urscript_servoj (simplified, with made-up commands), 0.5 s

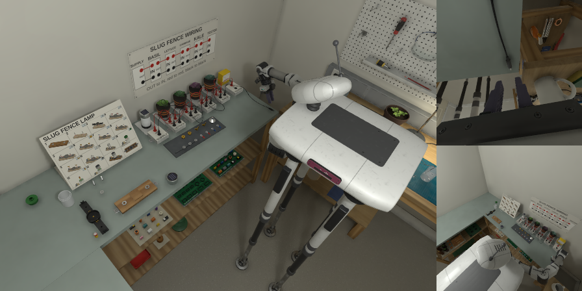R joints 80 108 -110 77 -75 106 -15, 559 -434 930, -51 -4 -86, 10 -100 -1, 24. Torso joints 614. Base. Camera -95 968 2166, 39 -53 -76, -74 -67 9
servoj([1.4044, 1.8902, -1.9166, 1.3470, -1.3007, 1.8432, -0.2671])
rq_move(199)
set_torso([0.614])
set_base([0.000, 0.000, 0.0000])

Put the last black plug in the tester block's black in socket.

servoj([1.3863, 1.8730, -1.9461, 1.3307, -1.3225, 1.8532, -0.2788])
set_base([0.000, 0.000, -0.0003])
